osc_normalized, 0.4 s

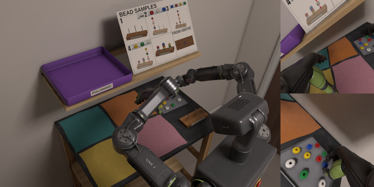R 608 -401 28, 0 0 -100, 100 -1 0, 7, tips 15 32 124, 16 64 125, 7 44 64, -10 41 57, -22 41 51. L 488 -62 233, 0 0 -100, -100 0 0, 96, tips 15 12 123, 21 -106 124, 4 -106 125, -13 -107 122, -28 -104 102. Base. Camera -127 656 1119, 53 -55 -65, -71 -70 2

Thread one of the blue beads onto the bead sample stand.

[-0.104, 0.053, 0.198, 0.000, 0.000, 0.000, 1.00, 0.000, 0.000, 0.000, 0.000, 0.000, 0.000, 0.000, 0.005, -0.006, -0.002, 0.008, -0.004, -0.001, 0.005, -0.006, 0.000, 0.000, 0.000, 0.000, 0.000, 0.000, -1.00, 0.000, 0.000, 0.000, 0.000, 0.000, 0.000, 0.000, 0.000, 0.000, 0.000, 0.000, 0.000, 0.000, 0.000, 0.000, 0.000, 0.000, 0.000]
